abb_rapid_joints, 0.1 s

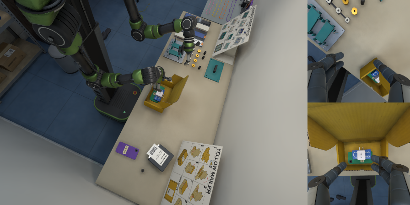R joints -14 -1 124 41 -95 112, 462 -51 1041, 24 9 -97, 2 -100 -9, 57, tips 0 -38 145, 12 36 147, -12 37 147. L joints 5 10 116 32 -98 138, 526 199 1053, 0 0 -100, 64 -77 0, 71, tips 0 45 146, 12 -43 147, -12 -43 147. Torso joints 728. Base. Camera 538 -509 1887, -8 36 -93, 92 39 8
T_ROB_R: MoveAbsJ [-13.5,-1.1,124.4,40.7,-95.5,112.5], vmax, fine, tool0;
T_ROB_R: g_MoveTo 57.2;
T_ROB_R: Set_thumb [0.0,-37.7,145.5];
T_ROB_R: Set_index [11.5,36.3,146.7];
T_ROB_R: Set_middle [-11.5,36.9,146.9];
T_ROB_L: MoveAbsJ [4.6,9.7,116.2,31.9,-98.5,138.0], vmax, fine, tool0;
T_ROB_L: g_MoveTo 70.9;
T_ROB_L: Set_thumb [0.0,44.7,145.9];
T_ROB_L: Set_index [11.5,-43.2,146.9];
T_ROB_L: Set_middle [-11.5,-43.5,147.0];
Set_torso [728.3];
Set_base [0.0,0.0,0.0];

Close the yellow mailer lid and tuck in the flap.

T_ROB_R: MoveAbsJ [-15.9,-2.0,126.4,33.7,-97.0,101.7], vmax, fine, tool0;
T_ROB_R: g_MoveTo 59.7;
T_ROB_R: Set_thumb [0.0,-38.9,145.5];
T_ROB_R: Set_index [11.5,37.7,146.7];
T_ROB_R: Set_middle [-11.5,38.4,146.9];
T_ROB_L: MoveAbsJ [3.0,11.7,105.8,37.1,-98.3,123.5], vmax, fine, tool0;
T_ROB_L: g_MoveTo 100.1;
T_ROB_L: Set_thumb [0.0,59.3,145.7];
T_ROB_L: Set_index [11.5,-58.4,146.6];
T_ROB_L: Set_middle [-11.5,-57.9,146.7];
